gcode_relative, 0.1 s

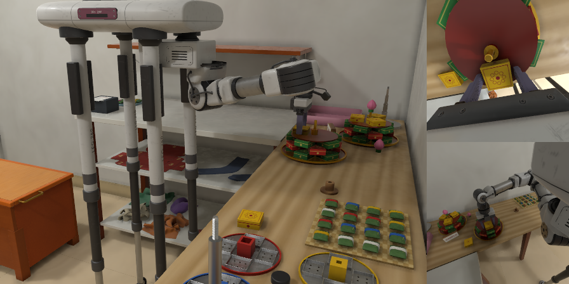R 547 201 97, 0 0 -100, -10 -100 0, 67. Base. Camera 654 -1218 479, -29 91 -30, 95 31 1

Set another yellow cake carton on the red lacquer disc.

G91 G1 X-0.7 Y1.8 Z12.8 A0.5 B-0.3 C0.0 S67.5
